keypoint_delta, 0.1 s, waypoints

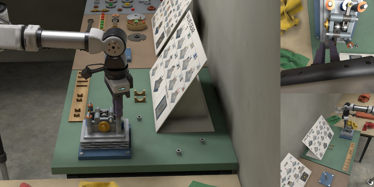R -74 749 1155, 0 100 0, -31 0 95, 13. Base. Camera 890, -1 51 86, 100 1 0

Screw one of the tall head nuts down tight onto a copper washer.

R498500500503499493498499506 B500500500
